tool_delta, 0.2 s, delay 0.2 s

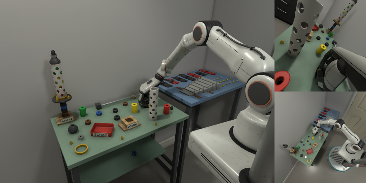R 74 600 1061, 2 100 0, -97 2 -23, 0, tips 24 51 154, 27 79 155, 9 64 89, -14 62 79, -31 59 72. Base. Camera 1330, 0 42 91, 100 0 0

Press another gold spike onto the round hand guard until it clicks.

R501500495500500500504t501497500i499505500m500498509r500498506l500498505 B500500500
